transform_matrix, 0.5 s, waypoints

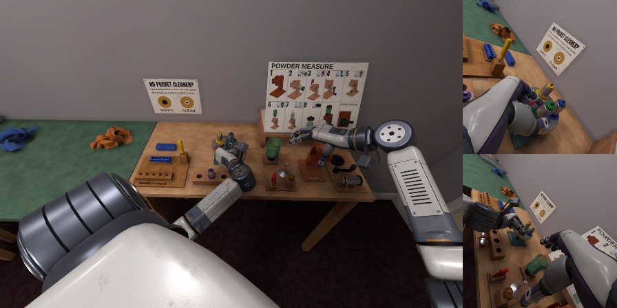R 578 149 1055, -1 34 -94, -1 94 34, 96, tips 15 -12 123, 21 106 124, 4 106 125, -13 107 122, -28 104 102. L 532 438 931, 85 40 -33, 43 -90 2, 11, tips 15 -29 124, 15 -66 126, 7 -45 63, -10 -43 56, -22 -42 51. Base. Head 42 47. Camera 110 54 1485, 51 46 -73, 67 -74 0
right matrix: -1.000 -0.013 -0.005 0.578 -0.014 0.940 0.340 0.149 0.001 0.340 -0.940 1.055; gripper: 0.096; thumb: 0.015 -0.012 0.123; index: 0.021 0.106 0.124; middle: 0.004 0.106 0.125; ring: -0.013 0.107 0.122; little: -0.028 0.104 0.102
left matrix: 0.295 0.429 0.854 0.532 0.158 -0.903 0.399 0.438 0.942 0.017 -0.335 0.931; gripper: 0.011; thumb: 0.015 -0.029 0.124; index: 0.015 -0.066 0.126; middle: 0.007 -0.045 0.063; ring: -0.010 -0.043 0.056; little: -0.022 -0.042 0.051
base: 0.000 0.000 0.000
head: 0.731 0.816

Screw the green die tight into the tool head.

right matrix: -1.000 -0.013 -0.005 0.577 -0.014 0.940 0.341 0.149 0.000 0.341 -0.940 1.056
left matrix: 0.635 0.573 0.518 0.527 0.507 -0.815 0.281 0.435 0.583 0.084 -0.808 0.965; gripper: 0.018; thumb: 0.015 -0.024 0.124; index: 0.015 -0.070 0.125; middle: 0.007 -0.043 0.070; ring: -0.010 -0.040 0.060; little: -0.022 -0.041 0.054
head: 0.729 0.816
